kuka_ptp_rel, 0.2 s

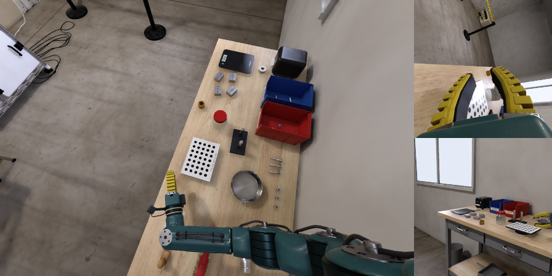R joints -17 -21 41 59 100 76 14, 392 -103 129, 47 -86 -21, 2 -23 97, 31. Torso joints 529. Base. Camera 216 -54 820, 10 -35 -93, -96 -29 0

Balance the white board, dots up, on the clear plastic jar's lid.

PTP_REL {A1 -1.99, A2 5.55, A3 -4.23, A4 -5.11, A5 3.46, A6 12.18, A7 4.93}
GRIP(30.5)
